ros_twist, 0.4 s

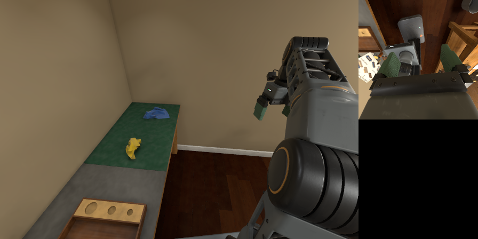R 386 -191 573, 0 0 -100, 0 -100 0, 94. Base. Head -5 36. Camera 27 159 829, 81 -7 -59, -9 -100 0

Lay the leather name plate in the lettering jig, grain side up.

twist: {linear: {x: 0.001, y: 0.002, z: 0.000}, angular: {x: 0.00, y: 0.00, z: 0.00}}
gripper: {position: 0.094}
cmd_vel: {linear: {x: 0.088, y: 0.006}, angular: {z: 0.367}}
head: {pan: 0.00, tilt: 0.00}
